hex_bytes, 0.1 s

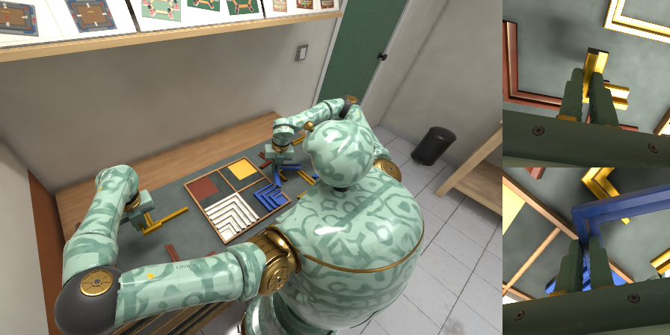R 151 685 676, 0 100 0, 100 -1 5, 9. L -301 648 365, -1 100 1, 80 0 61, 9. Base. Camera 773, 5 71 70, 100 -7 0

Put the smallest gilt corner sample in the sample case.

7136EA80D7FC7FF6A2FFF77E8467D8800800800FFF800800800
